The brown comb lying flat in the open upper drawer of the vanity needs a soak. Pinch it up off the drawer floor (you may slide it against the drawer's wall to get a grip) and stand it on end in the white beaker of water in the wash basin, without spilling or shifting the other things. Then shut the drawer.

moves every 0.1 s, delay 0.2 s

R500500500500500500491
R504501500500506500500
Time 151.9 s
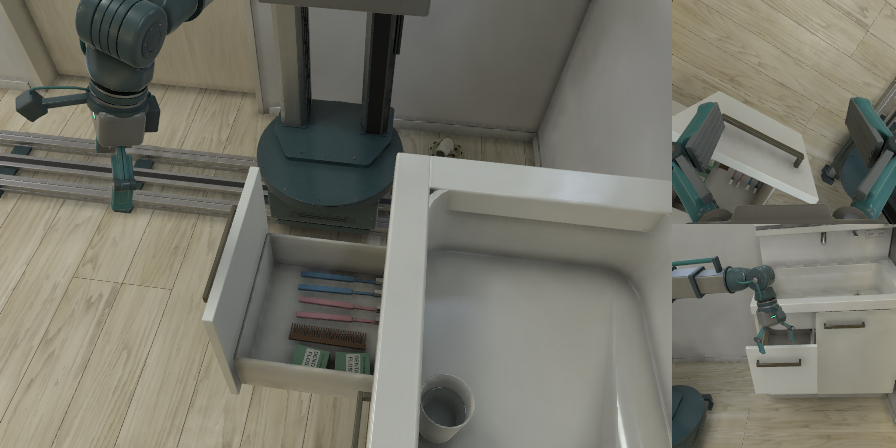C552 R425638376469594489460497591096e452587406

R510504499500515500483
R518507497500527500500
R525510496500537499489
R529511495499544499500
R532512495499547499488
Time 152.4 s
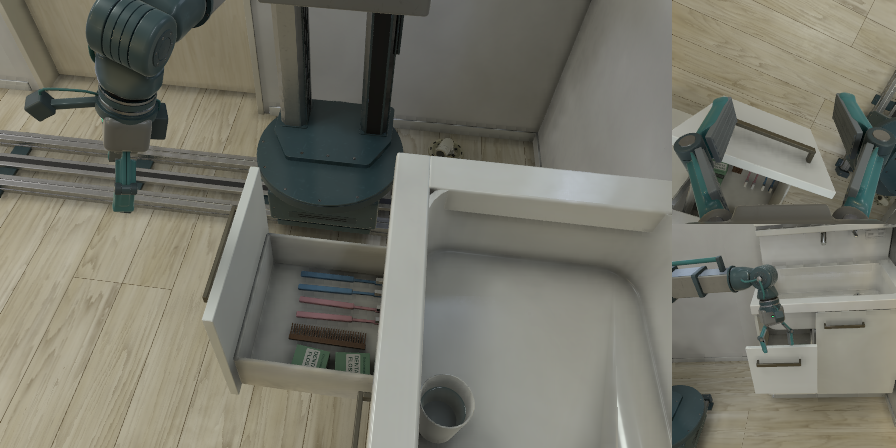C552 R429639376467594495476497597078e454587403

R534512495499549500500
R536512495500550500488
R537512495499550500500
R538512494499550499488
R539512494499550499500
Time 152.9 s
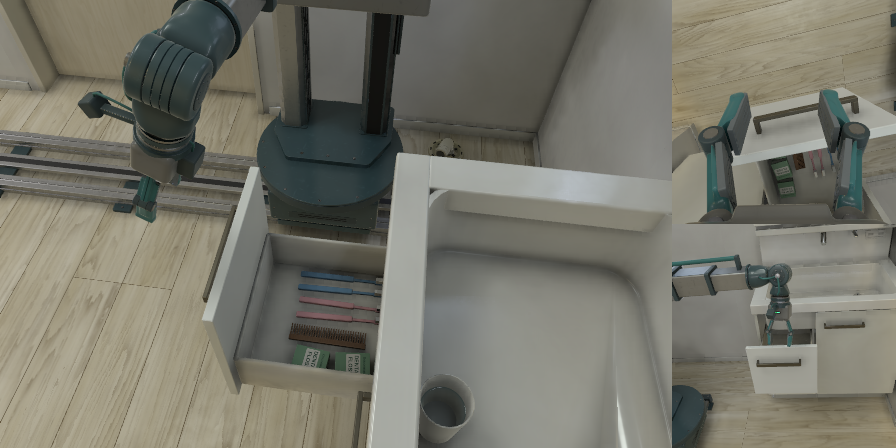C552 R441644374471595514539498592053e463591392

R540512494499550499488
R541513493498550499500
R541514493498550499500
R541516493498550499500
R540517493498550499500
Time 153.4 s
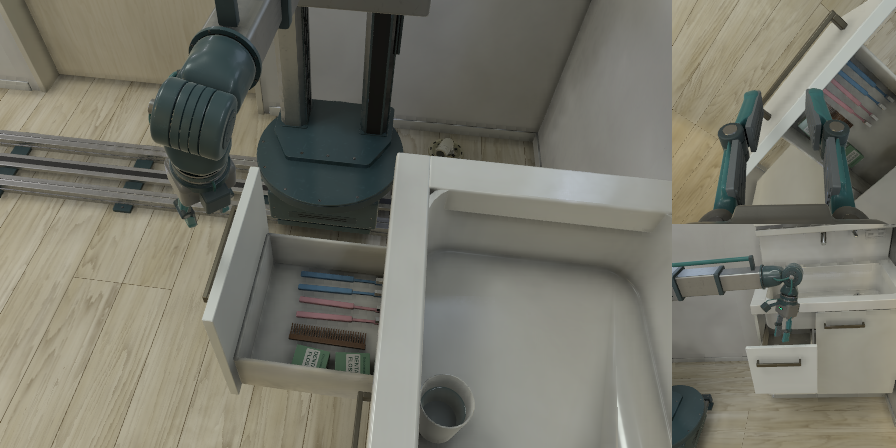C552 R457649371486595527588500548036e469595381

R539519493498550500500
R537522493497551500500
R535526493497551501500
R532532494496550501500
R528537494496550501500
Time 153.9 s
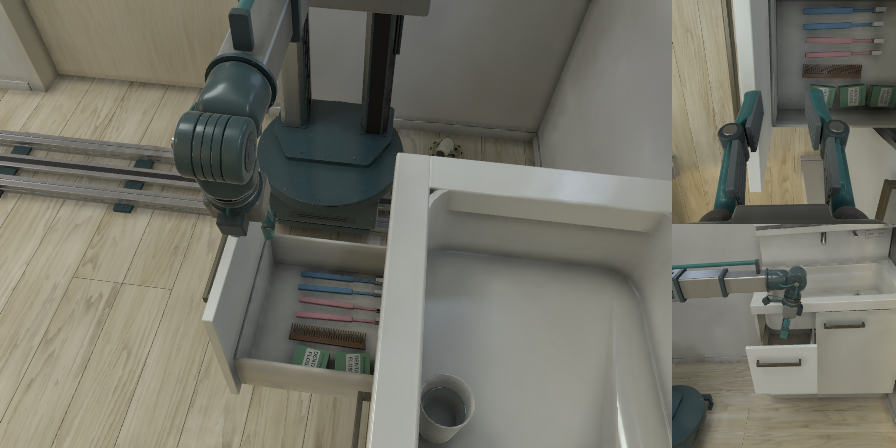C552 R473657368506596526597500476036e474602378

R524543494496550502500
R521549494496550502500
R518554494496550503500
R515559495497550504500
R511565496497549505500
